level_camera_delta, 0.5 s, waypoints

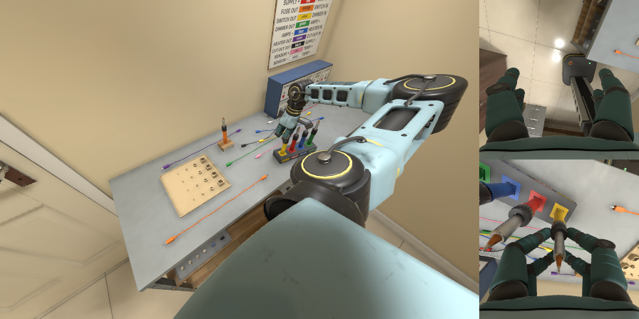R 197 485 549, -7 100 6, -63 0 -78, 18, tips 19 -17 131, 19 17 131, -19 6 127, -19 -5 127. L -433 291 -79, 0 100 0, 62 0 78, 112, tips 19 66 131, 19 -66 131, -19 -66 131, -19 66 131. Base. Head -52 50. Camera 619, 0 76 65, 100 0 0

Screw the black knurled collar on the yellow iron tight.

R498500496500472500510t500496500i500506500m500510501r500490501 L500500500 B500500500 E501500
